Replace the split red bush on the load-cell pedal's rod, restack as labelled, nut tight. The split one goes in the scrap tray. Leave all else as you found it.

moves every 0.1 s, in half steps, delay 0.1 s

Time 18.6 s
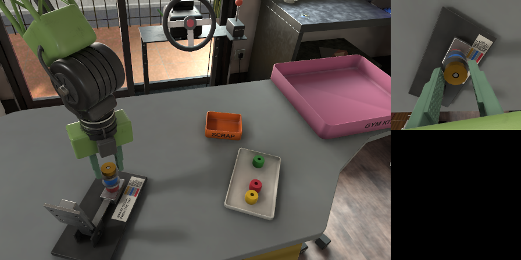C543 R458637354500600500591500542037e388493399

R499498502500582500500
R500500500500582500500
R500502500500582500500
R500500500500582500500
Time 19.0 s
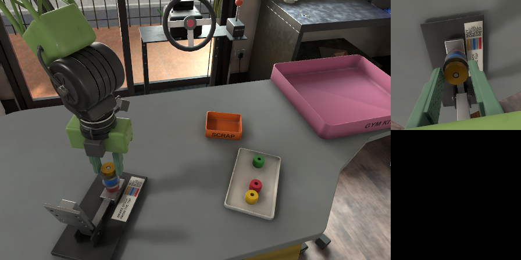C543 R458637354500600500598500481037e387493399

R500500500500582500500
R500500500500582500500
R500502500500582500500
R500500500500582500500
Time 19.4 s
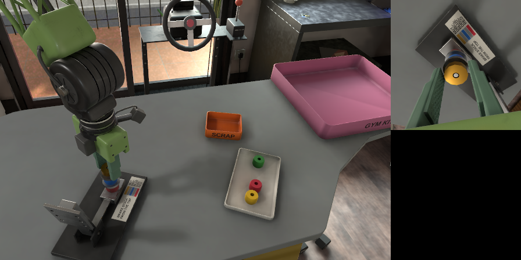C543 R458637354500600500563500423037e388493399

R500500500500582500500
R500500500500582500500
R500500500500580500500
R500500500500580500500
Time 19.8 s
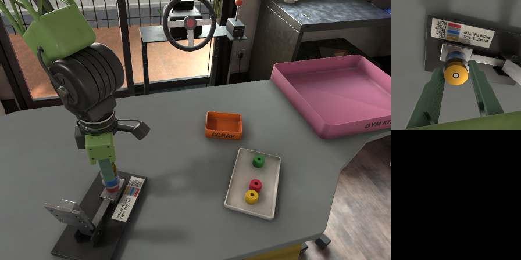C543 R458637354500600500515500401037e388493399

R500500500500576500500
R500500500500548500500
R500500500500518500500
hold
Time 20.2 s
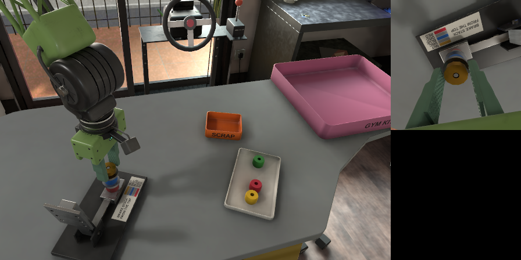C543 R458637354500600500464500407037e387493399

hold
R500500500500496500463
R500500500500490500500
R500500500500464500500
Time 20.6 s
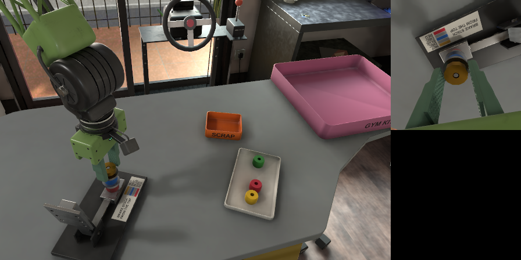C543 R458637354500600500464500407037e387493399

R500500500500434500500
R500500500500420500500
R500500500500418500500
R500498500500418500500
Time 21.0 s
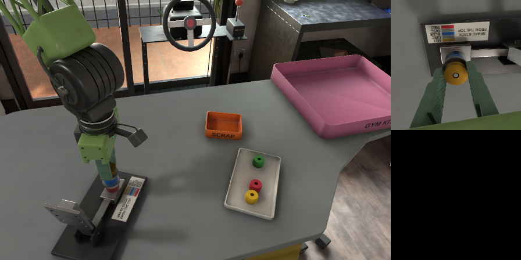C543 R458637354500600500505500400031e388493399

R500498500500418500500
R500498500500418500500
R500498500500418500500
R500498500500418500500
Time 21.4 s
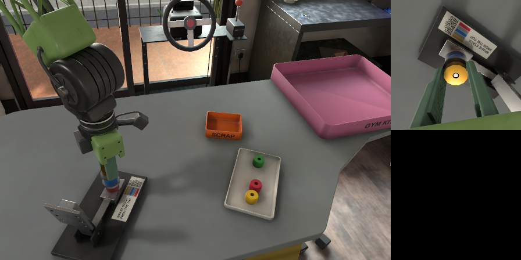C543 R458637354500600500568500426031e388493399

R500498500500418500500
R500498500500418500500
R500498500500418500500
R500498500500418500500
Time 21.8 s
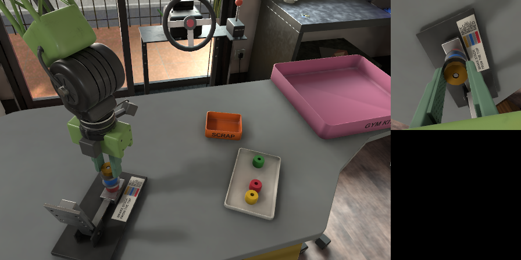C543 R458637354500600500596500472031e388493399

R500498500500418500500
R500498500500418500500
R500498500500418500500
R500498500500418500500
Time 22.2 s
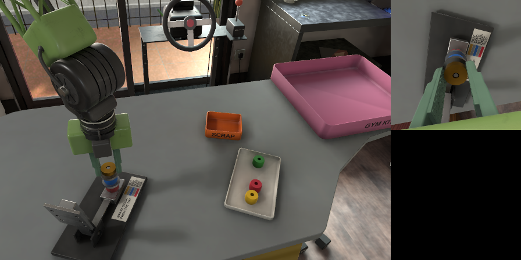C543 R458637354500600500594500533031e388493399

R500498500500418500500
R500498500500418500500
R500498500500418500500
R500498500500418500500
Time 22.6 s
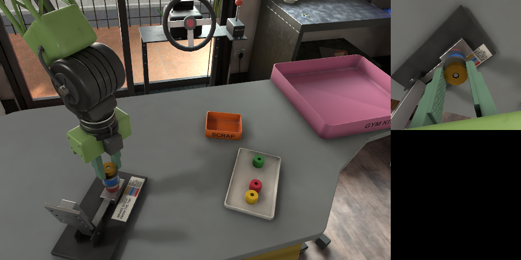C543 R458637354500600500558500581031e388493399

R500498500500418500500
R500498500500418500500
R500496500500418500500
R500496500500418500500
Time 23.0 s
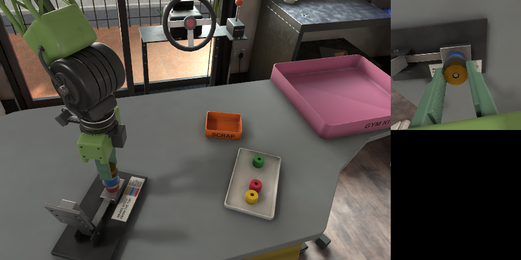C543 R458637354500600500500500600031e388493399

R500496500500418500500
R500496500500418500500
R500496500500418500500
R500496500500418500500
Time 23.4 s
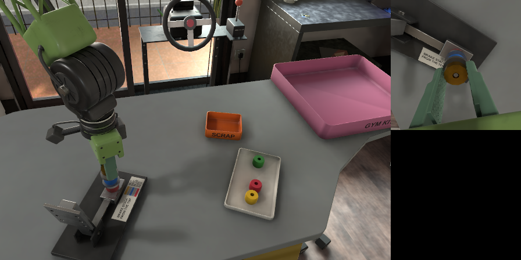C543 R458637354500600500442500582031e388493399

R500496500500418500500
R500496500500418500500
R500496500500418500500
R500496500500418500500
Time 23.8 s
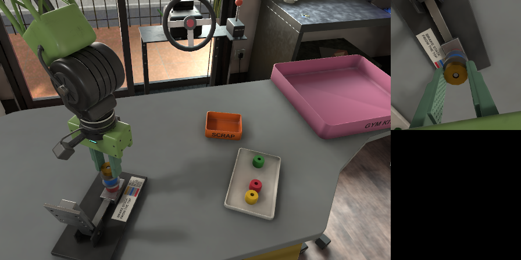C543 R458637354500600500406500533031e387493399

R500496500500418500500
R500496500500418500500
R500496500500418500500
R500496500500418500500
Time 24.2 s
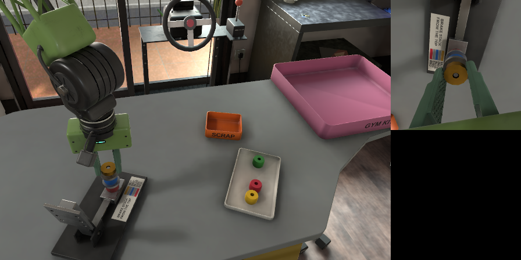C543 R458637354500600500406500465031e387493399

R500496500500424500500
R500496500500452500500
R500496500500482500500
hold
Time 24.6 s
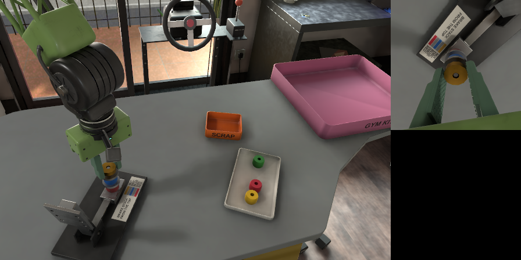C543 R458637354500600500430500429031e387493399

hold
R500496500500502500510
R500496500500510500506
R500496500500538500500
